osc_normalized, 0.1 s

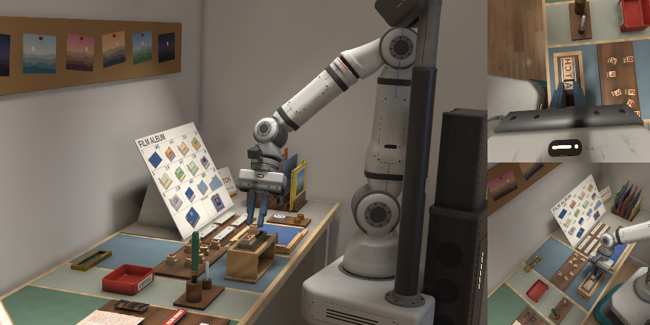R 282 220 120, -10 45 -89, 98 22 0, 17. Camera -505 1648 581, 49 -85 -19, -86 -51 4

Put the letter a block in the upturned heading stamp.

[0.000, 0.000, -0.006, 0.000, 0.000, 0.000, 0.86]
